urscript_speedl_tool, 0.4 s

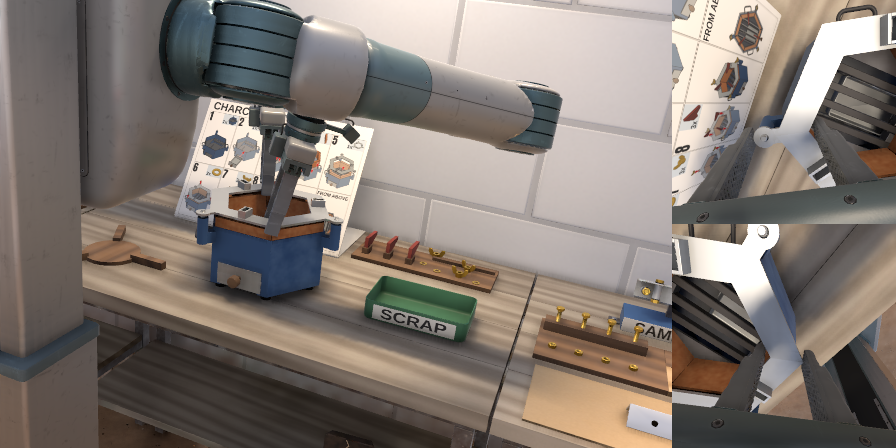R -69 434 1136, -23 97 -2, 13 1 -99, 45. L -100 433 1358, 1 100 0, 14 0 -99, 72. Base. Camera 589, 4 35 94, 99 -11 0

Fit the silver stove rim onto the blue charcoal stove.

speedl(in_tool([0.002, 0.001, 0.008, 0.00, 0.00, 0.00]), a=5) # right
rq_move(185) # right
speedl(in_tool([-0.002, 0.000, 0.010, 0.00, 0.00, 0.00]), a=5) # left
rq_move(133) # left
set_base([0.000, 0.000, 0.000])
